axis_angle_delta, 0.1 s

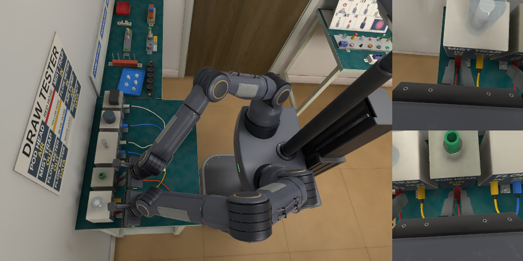R 647 107 53, 53 0 -85, 2 -100 1, 11. L 648 228 53, 53 0 -85, -1 -100 0, 11. Base. Camera 497 371 986, -14 -45 -88, -99 5 13

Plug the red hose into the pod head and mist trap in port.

right position: 1.3 0.0 0.1; rotation: 0.21 -0.96 0.16 1.1; gripper: 0.0
left position: 1.2 -0.1 0.1; rotation: -0.17 -0.97 -0.15 1.0; gripper: 0.0
